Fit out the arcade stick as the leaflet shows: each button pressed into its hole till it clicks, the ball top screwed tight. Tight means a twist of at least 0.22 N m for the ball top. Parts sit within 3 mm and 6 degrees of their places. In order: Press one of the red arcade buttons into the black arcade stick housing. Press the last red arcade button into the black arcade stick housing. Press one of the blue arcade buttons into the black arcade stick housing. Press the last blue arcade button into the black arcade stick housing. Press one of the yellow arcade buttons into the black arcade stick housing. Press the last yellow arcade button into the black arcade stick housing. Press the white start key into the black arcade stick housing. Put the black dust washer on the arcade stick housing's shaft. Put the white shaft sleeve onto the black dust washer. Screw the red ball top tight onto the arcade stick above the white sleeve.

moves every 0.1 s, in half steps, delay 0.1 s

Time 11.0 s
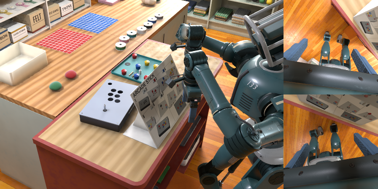C537 R556705552500600499491501600110e557685618 L546694477499600500490500600110e577670416

B500487511
B500489509
B499490509
B499491508
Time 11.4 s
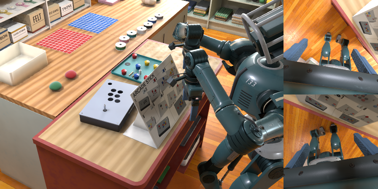C537 R555705554500600499488501599110e553685621 L547694480499600500487500599110e580670419

B500492507
B500494505
B500496504
B500497503
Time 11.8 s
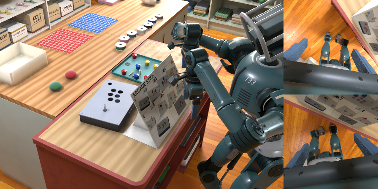C537 R554705556500600499486501599110e551685623 L548694481499600500485500599110e582670421

hold
hold
hold
hold
B499499501
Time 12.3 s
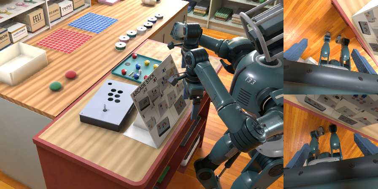C537 R554705556500600499486501599110e550685623 L548694481499600500485500599110e583670422

B497496505
B492492511
B487487518
B483481525
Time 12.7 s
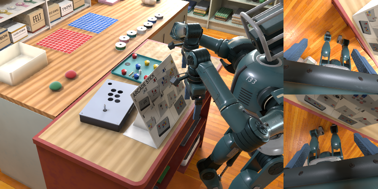C537 R555705556500600499484501599110e550685623 L551694481499600500483500598110e586670423

B479476531
B475472536
B472469540
B470466545
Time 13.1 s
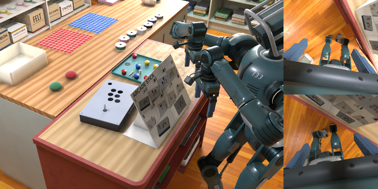C537 R561705560500600499474501597110e550685626 L564694485499600500473500596110e602670429

B468464548
B467462550
B466460551
B465460552
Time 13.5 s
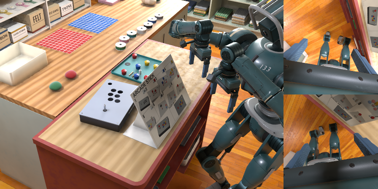C537 R569705567500600499461501592110e548685630 L582694493499600500460500592110e628670442

B465460552
B466462550
B468463548
B470466545
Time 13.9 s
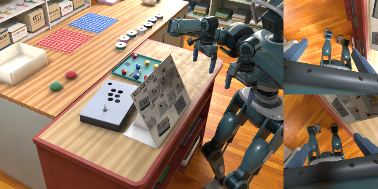C537 R576705575501600499447501585110e546685634 L600694504499600500447500585110e653670461

B473469541
B476473536
B479477531
B483481525
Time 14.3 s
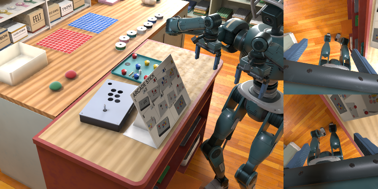C537 R580705581501600499438501578110e543685637 L613694514499600500437500578110e671670478

B487486519
B492491512
B496496505
hold
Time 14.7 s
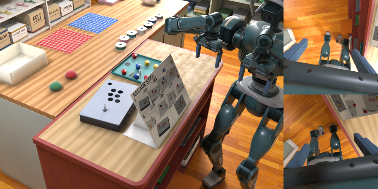C537 R582705584501600499434501575110e542685638 L618694518499600500433500574110e679670487

hold
hold
hold
R490504518500504500460e499494530
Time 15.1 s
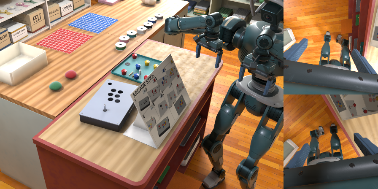C537 R582705584501600499434501575110e542685638 L618694518499600500433500574110e679670487

R480510540500510500460
R468514564500518500460
R460520579500522500460
R453522588500524500460
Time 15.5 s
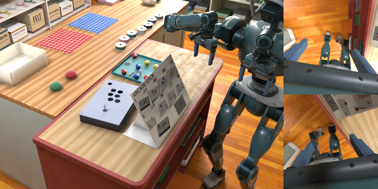C537 R577708594500600499441501581086e542686649 L618694518499600500433500575110e679670487

R448524594501526498460
R445524597501526498460
R445526597500526500466
R444528596500526500500
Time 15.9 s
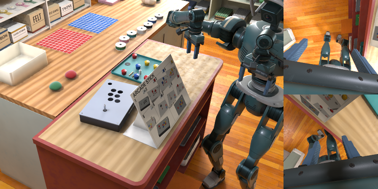C537 R566713614501600499458501591050e547691676 L618694518499600500433500575110e679670488

R442528595500526500500
R440528594500526500500
R440528594502528501500
R439528592502528501500e578492565
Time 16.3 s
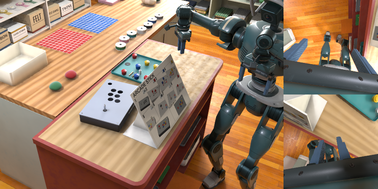C537 R553719634501600498476502597030e565692701 L618694518499600500433500574110e679670488

R437528591500526500500e570498550
R436530590500526500500
R436532590502528501500
R434534588502528501500
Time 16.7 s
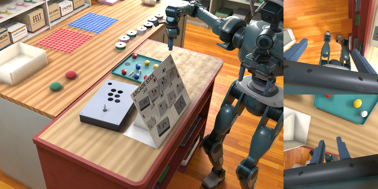C537 R540725654501600499495502600030e580691713 L618694518499600500433500574110e679670487

R434534586500526500500
R433534584500526500500
R433536584502526501500
R430538585502528501500e494504498
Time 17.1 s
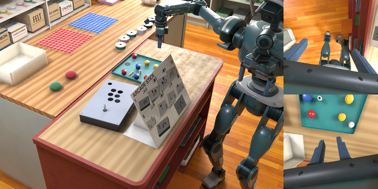C537 R526732673501600498515501599030e587689716 L618694518499600500433500574110e679670488

R429538582502528501500e481510492
R429540579502526501500
R429544579500526500500
R428546578500526500500
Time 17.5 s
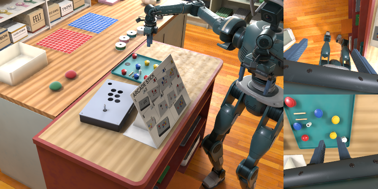C537 R512741691501600499534501594030e584689715 L618694518499600500433500574110e679670488

R427548575502526501500
R428554571502528501500
R429558566502528501500
R437562557502524501500
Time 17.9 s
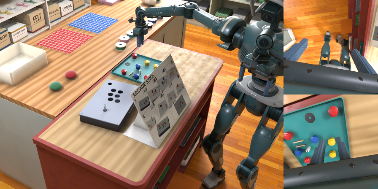C537 R498751707501600498552501585030e574691709 L618694518499600500433500574110e679670488

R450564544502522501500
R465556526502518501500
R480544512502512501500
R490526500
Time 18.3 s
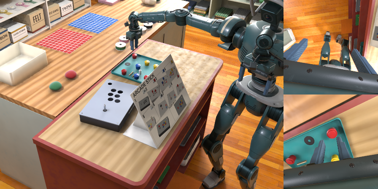C537 R489763716501600499564500577030e561697697 L618694518499600500433500574110e679670488

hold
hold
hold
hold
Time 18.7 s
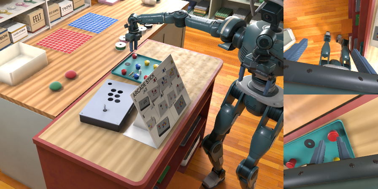C537 R489766716501600499565500576030e559699695 L618694518499600500433500574110e679670488

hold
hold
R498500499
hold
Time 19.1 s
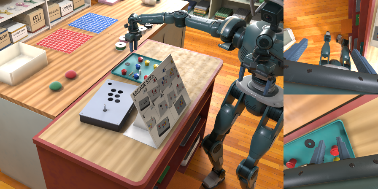C537 R489766716501600499565500576030e559699695 L618694518499600500433500574110e679670488

hold
hold
R512492489
R526486478
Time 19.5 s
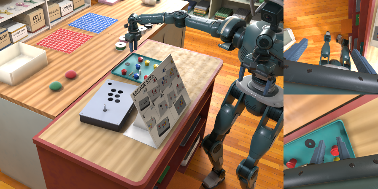C537 R488766716501600499565500576030e559699695 L618694518499600500433500574110e679670488

R545492465
R557504456502500501500
R549516463
R530518476
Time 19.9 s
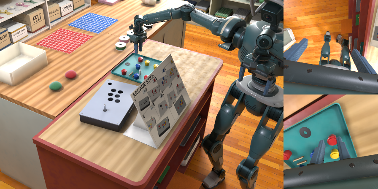C537 R498765708500600501565500576030e569693706 L618694518499600500433500575110e679670488

R513514487
hold
hold
hold
hold
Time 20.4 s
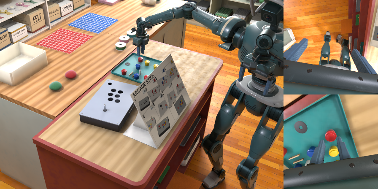C537 R500767706500600500565500576030e573691708 L618694518499600500433500574110e679670488

R499516502
R499530502
R498530499
R499522502
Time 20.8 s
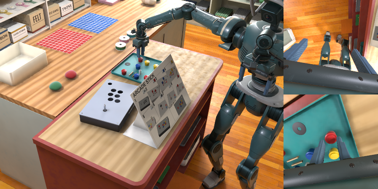C537 R500771706500600500565500576030e572692707 L618694518499600500433500574110e679670488

R500516500499500502500
R500514500
hold
R500504500
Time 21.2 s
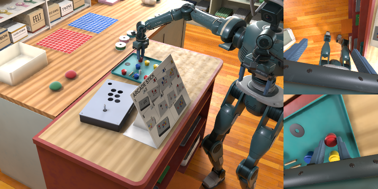C537 R500774706499600500565501576030e571692706 L618694518499600500433500574110e679670488

R500504500500500500483
hold
hold
hold
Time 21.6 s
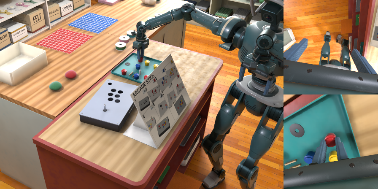C537 R500774706499600500565501576023e571692706 L618694518499600500433500574110e679670487

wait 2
R500500500 L499496502
R500488500e500490500 L499482502e500482500
R500468500e500470500 L500464500e500464500
R500450500e500456500 L501452498e500454500
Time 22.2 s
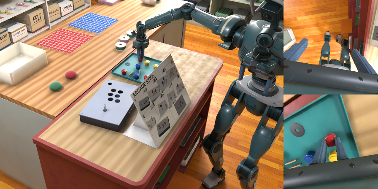C537 R500772706499600500565501576022e571692707 L617691518499600500433500575110e679669488

R502446501e502454501 L501448498e499452502
R500448500e502456501 L500450500e499454502
R500456500e500458500 L499456502e500458500
R500470500e497462497 L500470500e501464498
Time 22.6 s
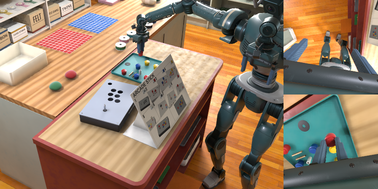C537 R500761706499600500565501576022e571682707 L618680518499600500433500575110e679659488

R498486499e495476496 L500486500e503478497
hold
hold
hold
